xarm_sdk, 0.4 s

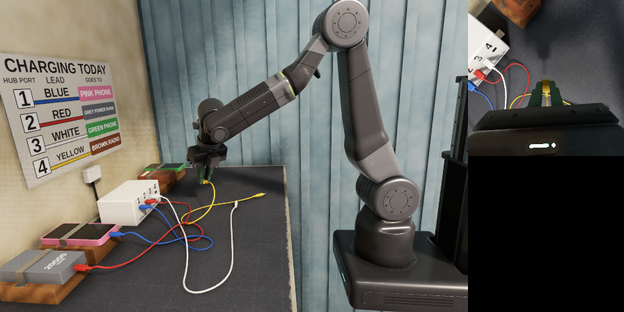R 572 -60 85, 29 -30 -91, -71 -70 1, 15. Base. Camera 329 733 371, 17 -95 -26, -99 -16 -7
arm.set_servo_cartesian([571.8, -60.2, 85.2, 179.4, -24.8, -45.1])
arm.set_gripper_position(115)
base.move(0.0, 0.0, 0.0)

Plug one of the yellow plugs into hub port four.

arm.set_servo_cartesian([609.8, -50.2, 82.9, 179.3, -24.9, -27.8])
arm.set_gripper_position(2)
base.move(0.1, 0.0, 0.0)
